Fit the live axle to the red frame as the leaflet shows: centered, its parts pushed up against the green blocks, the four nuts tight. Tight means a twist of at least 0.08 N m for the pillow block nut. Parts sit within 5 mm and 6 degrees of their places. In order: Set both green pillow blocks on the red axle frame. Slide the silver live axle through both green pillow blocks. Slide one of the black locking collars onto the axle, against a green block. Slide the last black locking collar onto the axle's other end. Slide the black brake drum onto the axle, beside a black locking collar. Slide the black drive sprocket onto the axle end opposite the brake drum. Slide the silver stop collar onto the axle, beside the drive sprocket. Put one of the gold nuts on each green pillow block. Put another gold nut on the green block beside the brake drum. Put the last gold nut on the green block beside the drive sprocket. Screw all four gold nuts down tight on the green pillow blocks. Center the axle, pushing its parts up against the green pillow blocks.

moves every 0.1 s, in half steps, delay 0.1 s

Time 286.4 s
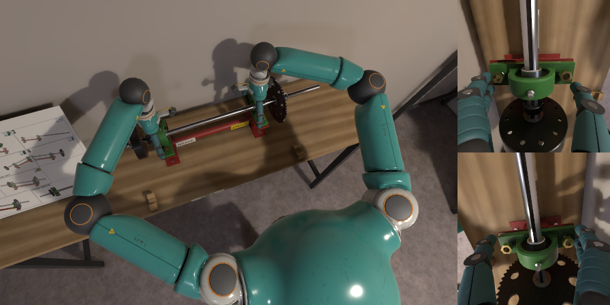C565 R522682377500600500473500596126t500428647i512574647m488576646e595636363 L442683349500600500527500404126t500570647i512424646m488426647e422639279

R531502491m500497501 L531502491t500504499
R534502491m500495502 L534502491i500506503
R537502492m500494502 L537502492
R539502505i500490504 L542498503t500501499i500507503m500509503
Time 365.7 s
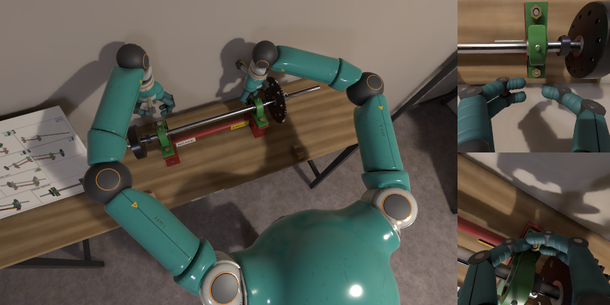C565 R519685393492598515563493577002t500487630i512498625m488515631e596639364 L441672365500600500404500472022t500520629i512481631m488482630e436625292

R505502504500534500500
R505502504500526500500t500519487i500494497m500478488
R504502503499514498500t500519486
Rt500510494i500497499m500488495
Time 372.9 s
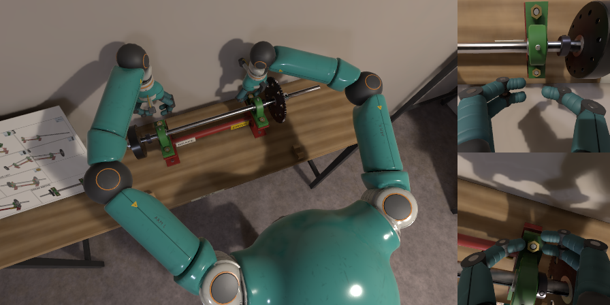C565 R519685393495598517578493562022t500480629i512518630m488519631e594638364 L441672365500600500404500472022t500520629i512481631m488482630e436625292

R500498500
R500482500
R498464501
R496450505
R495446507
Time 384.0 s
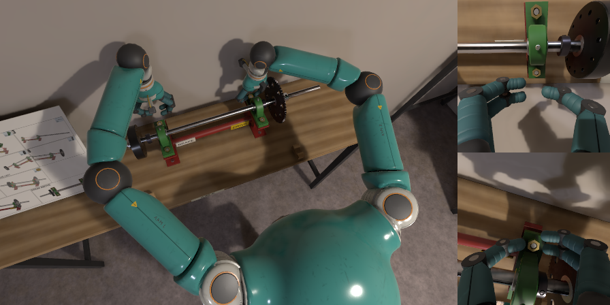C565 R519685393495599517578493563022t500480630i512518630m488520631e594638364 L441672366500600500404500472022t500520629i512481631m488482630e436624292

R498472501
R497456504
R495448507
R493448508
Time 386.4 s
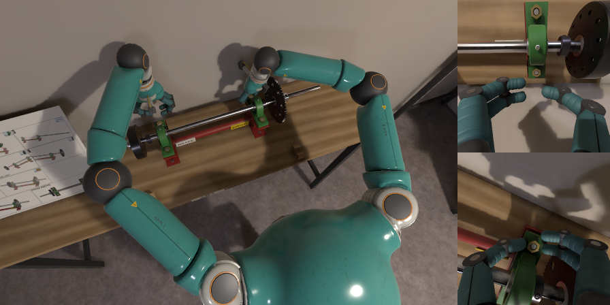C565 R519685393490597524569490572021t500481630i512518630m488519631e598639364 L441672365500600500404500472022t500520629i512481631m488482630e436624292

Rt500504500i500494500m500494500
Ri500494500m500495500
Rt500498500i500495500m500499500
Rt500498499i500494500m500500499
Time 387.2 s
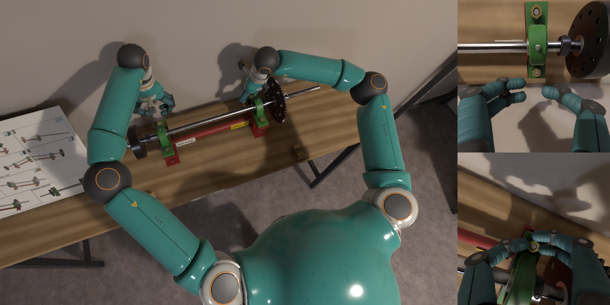C565 R519685393490597524569490572009t500484629i512506631m488514631e598639364 L441672366500600500404500472022t500520629i512481631m488482630e436624292

hold
R500500500500502500500t500517489i500493496m500483490
R501500502500514500500t500517488i500495498m500481489
R501502502500524500500t500517488i500496499m500480489
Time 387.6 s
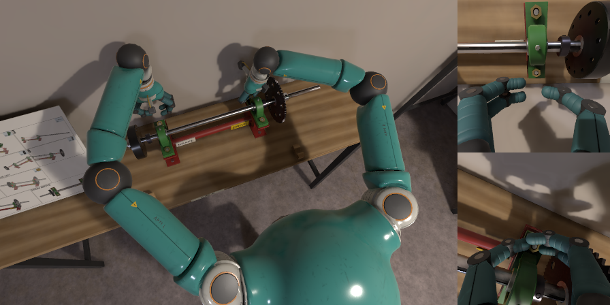C565 R519685393490597524569490572002t500487629i512498624m488515632e598638364 L441672365500600500404500472022t500520629i512481631m488482630e436624292

R502502504500530500500t500519486i500495498m500478487
R504502503500530500500t500518487e489490497
R504502503500530500500t500519487m500477487
R504502503500532500500
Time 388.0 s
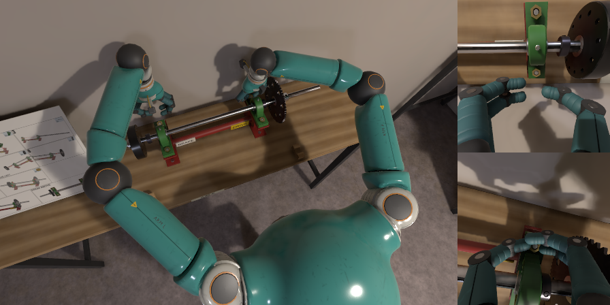C565 R519685393494597525582490557001t500487629i512496625m488515632e596637364 L441672365500600500404500472022t500520629i512481631m488482630e436624292

R504502503500532500500
R504504503500530500500t500519486i500495497m500476486
R504504503499530498500
R504504503499530498500
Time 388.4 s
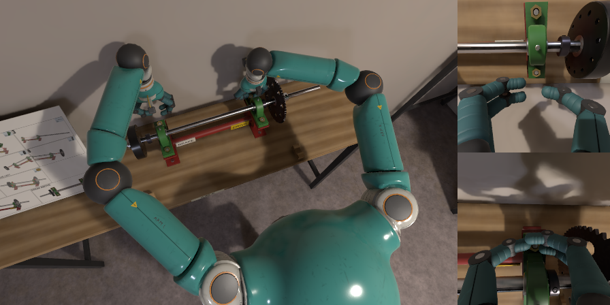C565 R519685393500597526592490538001t500487630i512496625m488515633e593636363 L441672365500600500404500472022t500520629i512481631m488482630e436624292

R502504504500520500500
Rt500515490i500496498m500481490
Rt500506497i500499499m500493497
Rt500499500i500501500m500501500
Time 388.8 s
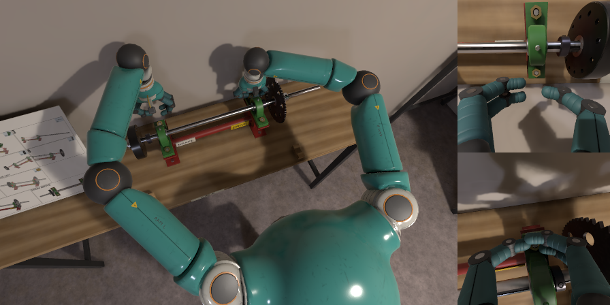C565 R520685393503597526596490525001t500487630i512496625m488515633e591636363 L441672365500600500404500472022t500520629i512481631m488482630e436624292

Rt500498500i500502500m500502500
R502506504t500497500i500503500m500503500
Rt500496500i500505500m500504500
Rt500491500i500518503m500509499
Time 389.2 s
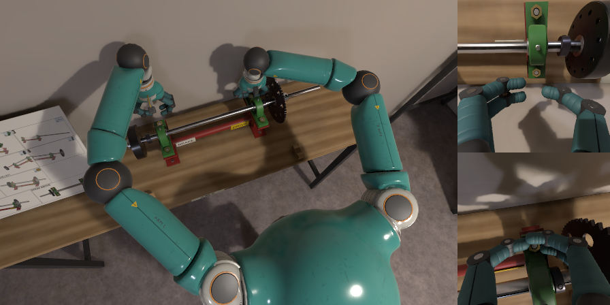C565 R520685394504597526596490524005t500485630i512498625m488516633e591636363 L441672366500600500404500472022t500520629i512481631m488482630e436625292

Rt500492499i500518504m500509498
Rt500497499i500515504
Ri500508503m500501499
Rt500502500i500504502m500496500
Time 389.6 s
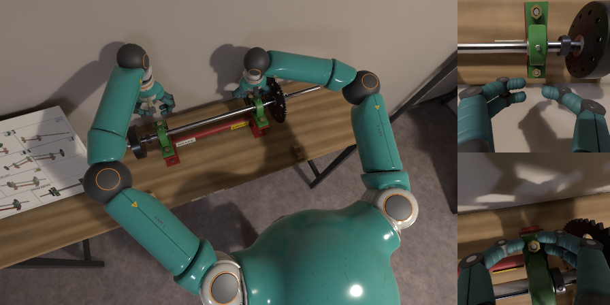C565 R520685394504597526596490524025t500477630i512514629m488524631e591636363 L441672366500600500404500472022t500520629i512481631m488482630e436625292

Rm500494500
R500496500
R500482500t500501500i500501500
R498464501
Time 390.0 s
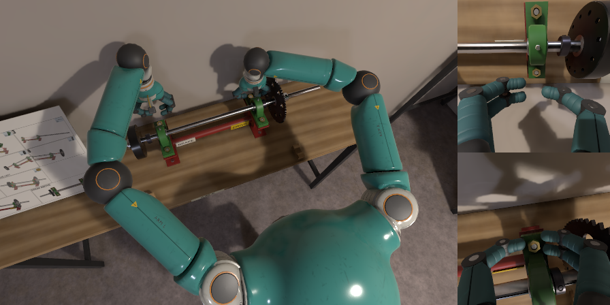C565 R520685394504597526596490525023t500479630i512518631m488520630e591636363 L441672365500600500404500472022t500520629i512481631m488482630e436624292

R495450503
R491446505
R490452507
R492462506
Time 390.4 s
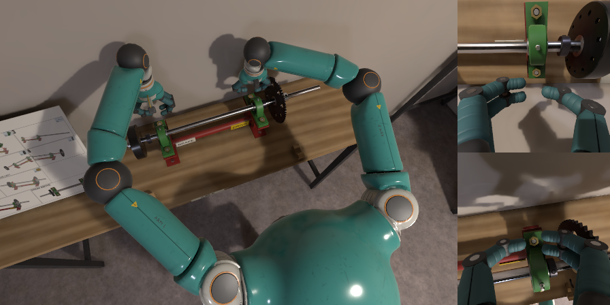C565 R519674394503597526596490525022t500480630i512519631m488519630e588631361 L441672365500600500404500472022t500520629i512481631m488482630e436624292

R495478503
R498492501
hold
hold
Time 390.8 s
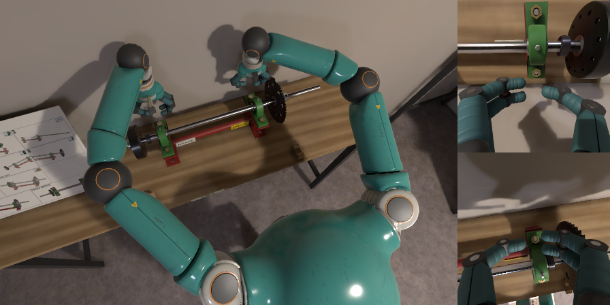C565 R518670395504597526596490524022t500480630i512519631m488519630e587630360 L441672366500600500404500472022t500520629i512481631m488482630e436624292

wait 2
R504494491496526505500
R507490478492552511500
R508490469491564514500
R511492465490564512500
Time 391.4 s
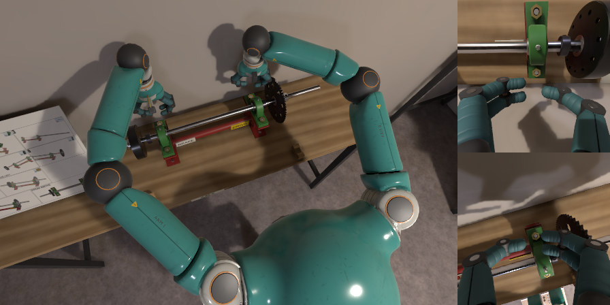C565 R519669393504597523600494506022t500480630i512519631m488519630e587629360 L441672366500600500404500472022t500520629i512481631m488482630e436624292

R509494466491560509500
R508498469493558508500e510488497
R508500476492558506500
R507498483492562506500
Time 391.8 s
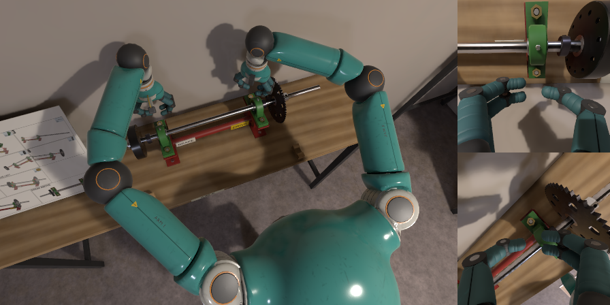C565 R521668386505599515593501462022t500480630i512519631m488519630e590628360 L441672366500600500404500472022t500520629i512481631m488482630e436625292

R503500485491564505500
R503502485492566502500
R504502482492566502500
R505500484492566502500
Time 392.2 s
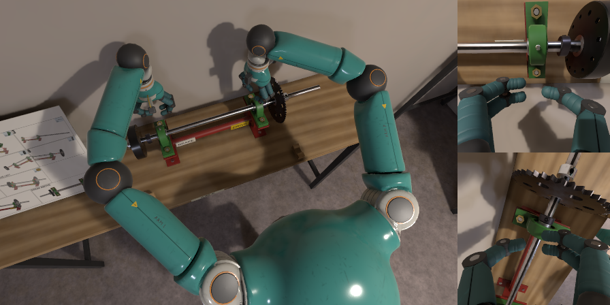C565 R522668382507600507566501424022t500480630i512519631m488519630e590627360 L441672366500600500404500472022t500520629i512481631m488482630e436625292

R507500483494566501500
R506502481493566499500
R506502481492564497500
R506502481493564495500
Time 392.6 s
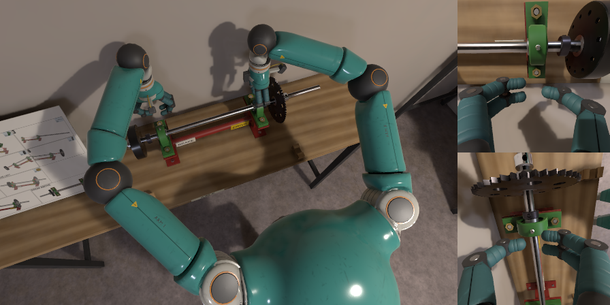C565 R523669378507600500522498403022t500480630i512519631m488519630e591627359 L441672366500600500404500472022t500520629i512481631m488482630e436625292

R505500479493566495500
R505502479493566495500
R507502478494564492500e507490496
R507502478494564489500e506488495
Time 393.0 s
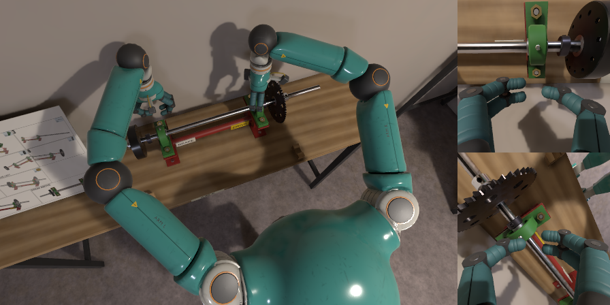C565 R525669373508599491474494404022t500480630i512519631m488519630e591626359 L441672365500600500404500472022t500520629i512481631m488482630e436625292

R507502478494566489500e505490497
R507504478494566488500e507492496
R506504477494562488500
R507504478494558488500
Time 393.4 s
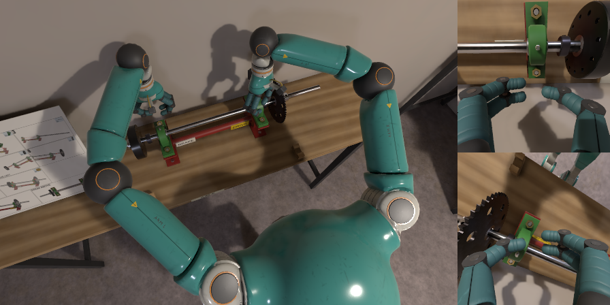C565 R526670368510598484432494427022t500480630i512519631m488519630e593624358 L441672366500600500404500472022t500520629i512481631m488482630e436625292

R504500487496536493500
hold
R500500500500502500500
hold
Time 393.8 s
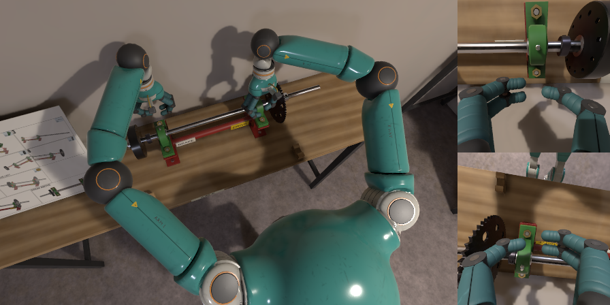C565 R527670365510597479415497448022t500480630i512519631m488519630e594623358 L441672365500600500404500472022t500520629i512481631m488482630e436625292

hold
R510526502
R519552501
R522562502
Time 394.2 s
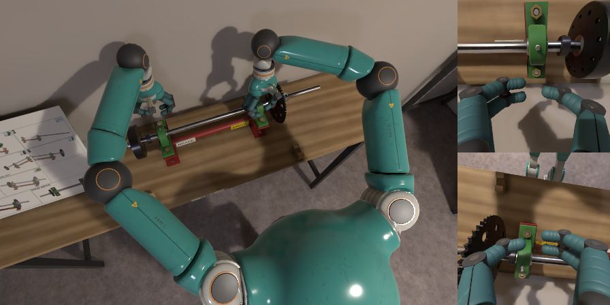C565 R528672365510597479414497448022t500480630i512519631m488519630e595624359 L441672365500600500404500472022t500520629i512481631m488482630e436625292

R514556502
R507544501
R504530500
R502516499
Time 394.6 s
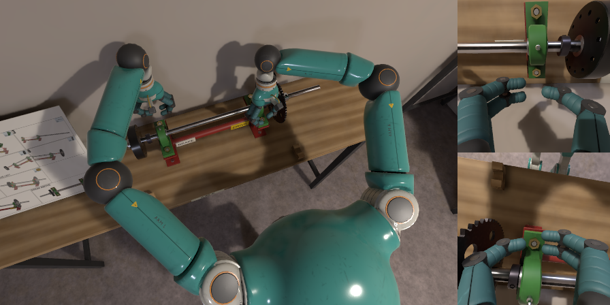C565 R531684366510597479415497448022t500480629i512519631m488519630e599629361 L441672365500600500404500472022t500520629i512481631m488482630e436625292

hold
hold
Rt500503500i500496500m500496500
Rt500504500i500495500
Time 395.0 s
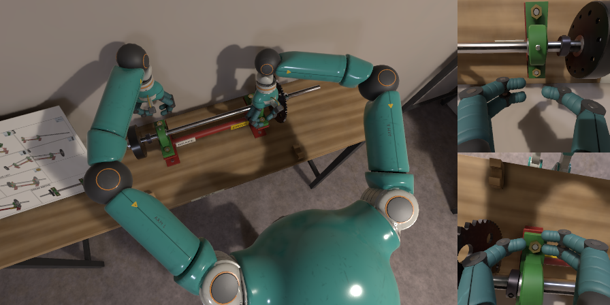C565 R531686365510597479414497448022t500480629i512519631m488519630e599629361 L441672365500600500404500472022t500520629i512481631m488482630e436625292

Rt500504500i500495500m500495500
Rt500504500i500495500m500498500
Rt500503500i500495500m500501500
Rt500503500i500495500
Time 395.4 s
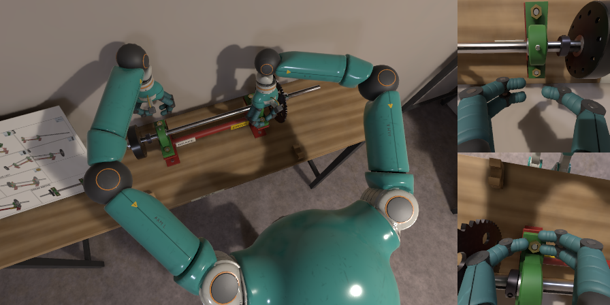C565 R531686365510597479415497448013t500484630i512514631m488516630e599629361 L441672365500600500404500472022t500520629i512481631m488482630e436625292

Rt500504500i500495500
Rt500504500i500495500
Rt500499500i500495500
Rt500502498i500498499m500497499
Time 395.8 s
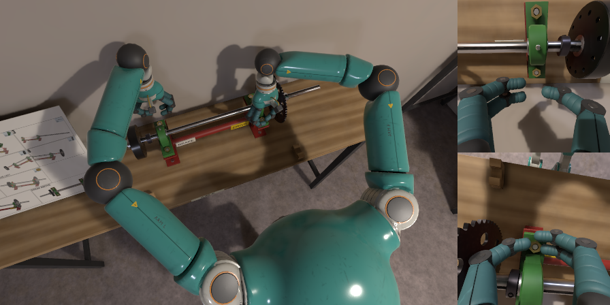C565 R531686365510597479414497448008t500488630i512508631m488517630e599629361 L441672366500600500404500472022t500520629i512481631m488482630e436625292

Rt500509493i500494495m500491496
Rt500516488i500490491m500486492
R500500500500502500500t500517487i500489492m500485492
R497500499500514500500t500518487i500491495m500483491
